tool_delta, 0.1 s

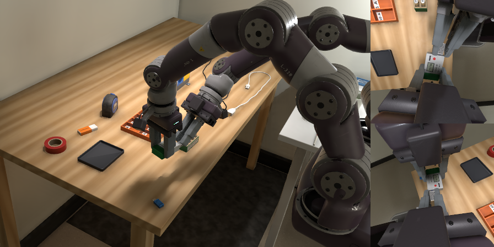R 54 608 849, -49 68 -54, -74 1 67, 14. L 5 613 809, 8 99 7, 73 -1 -68, 39. Camera 731, 6 55 83, 99 -11 0

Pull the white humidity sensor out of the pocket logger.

R495500495500500500494 L500500500500500500490
